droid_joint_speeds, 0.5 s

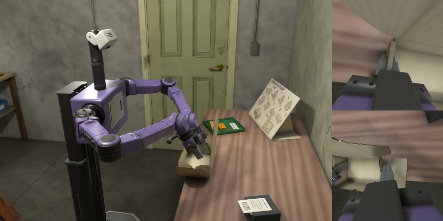R joints 87 52 94 106 -84 -82 72, 582 -170 975, 45 16 -88, 17 -98 -10, 0. L joints 87 34 74 95 -103 -71 91, 595 113 844, 48 -2 -88, -4 -100 -1, 13. Torso joints 737. Base. Camera 720 -1456 1736, -20 90 -38, 98 21 -3

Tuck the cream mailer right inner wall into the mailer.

[-0.25, 0.50, 0.09, 0.02, 0.10, 0.69, -0.42, 1.00, 0.00, 0.00, 0.00, 0.00, 0.00, 0.00, 0.00, 0.96, -0.002, 0.000, 0.000, 0.000]
